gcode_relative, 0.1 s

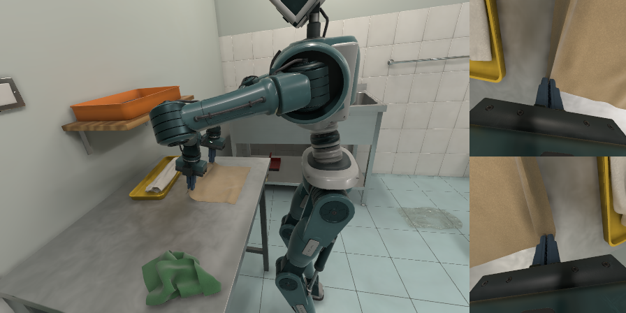R 475 -131 870, 21 1 -98, 98 -2 21, 2. L 474 108 869, 21 0 -98, -98 1 -21, 2. Base. Camera 66 767 1330, 28 -86 -42, -96 -26 -10

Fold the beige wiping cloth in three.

T1 G91 G1 X-5.5 Y-0.5 Z1.5 A0.2 B-2.0 C0.0 S1.1
T2 G91 G1 X-5.2 Y0.5 Z2.7 A0.3 B-2.0 C0.0 S0.5
